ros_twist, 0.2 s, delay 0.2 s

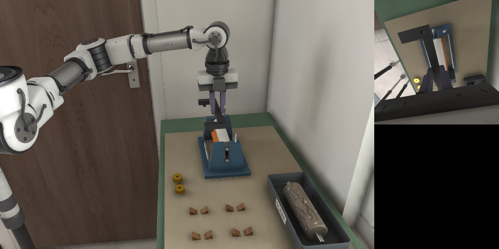R 765 158 184, 1 0 -100, 98 -22 1, 17. Base. Camera 463 -614 583, 22 85 -48, 96 -28 -5

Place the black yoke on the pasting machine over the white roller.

twist: {linear: {x: 0.043, y: -0.014, z: -0.038}, angular: {x: 0.00, y: 0.00, z: 0.00}}
gripper: {position: 0.000}
cmd_vel: {linear: {x: 0.000, y: 0.000}, angular: {z: 0.00}}
